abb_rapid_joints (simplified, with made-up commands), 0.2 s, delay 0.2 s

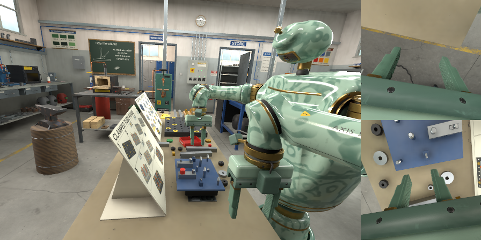R joints 94 42 -86 122 -119 97 139, 406 -104 975, 0 21 -98, 100 2 1, 36. L joints 97 71 -86 134 129 -114 11, 359 285 987, 0 1 -100, -100 1 0, 69. Torso joints 303. Base. Camera 547 562 1264, -9 -96 -27, -100 8 5
T_ROB_R: MoveAbsJ [94.3,41.5,-85.8,121.6,-119.4,96.8,139.3], v10, fine, tool0;
T_ROB_R: g_MoveTo 35.6;
T_ROB_L: MoveAbsJ [97.2,70.8,-85.5,134.1,129.2,-114.1,10.6], v10, fine, tool0;
T_ROB_L: g_MoveTo 69.5;
Set_torso [303.2];
Set_base [0.0,0.0,0.0];

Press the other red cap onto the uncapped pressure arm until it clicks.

T_ROB_R: MoveAbsJ [93.1,64.6,-88.6,134.0,-115.8,95.4,114.3], v500, fine, tool0;
T_ROB_L: MoveAbsJ [97.2,70.7,-85.6,134.2,129.2,-114.2,10.8], v10, fine, tool0;
